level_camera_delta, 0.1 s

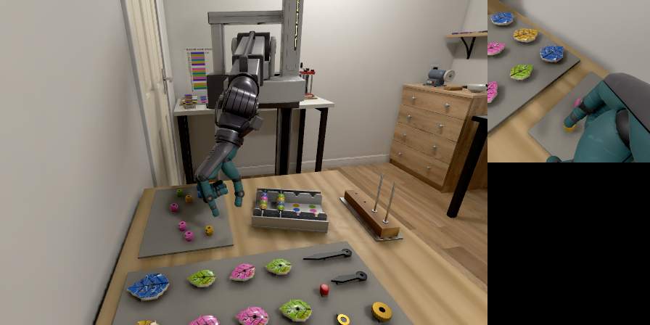R -45 307 469, 29 92 -28, -88 13 -46, 20, tips 15 19 122, 15 72 123, 6 36 87, -8 31 79, -18 32 70. Camera 372, -1 40 92, 100 2 0

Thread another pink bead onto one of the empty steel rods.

R465506488494487504492t500507500i500498500m500501500r500500500l500500500
